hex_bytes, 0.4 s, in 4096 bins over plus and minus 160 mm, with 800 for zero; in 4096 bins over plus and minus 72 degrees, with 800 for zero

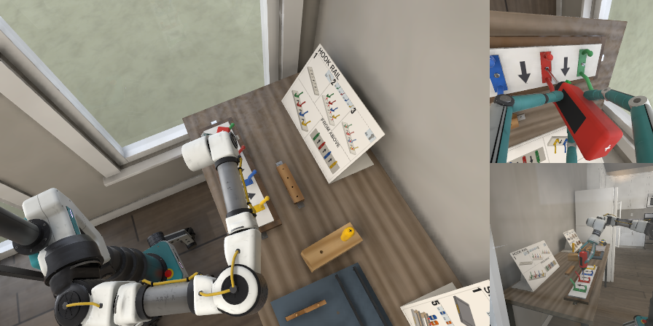R -159 1000 543, 10 84 54, 11 -55 83, 39, tips 0 -21 198, 21 16 198, -26 16 199. Base. Camera 1176, -8 90 42, 100 9 0

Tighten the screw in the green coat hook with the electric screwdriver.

80180A7D9800800800DCB8007F480080E7FE7FF80280D7FF800800800
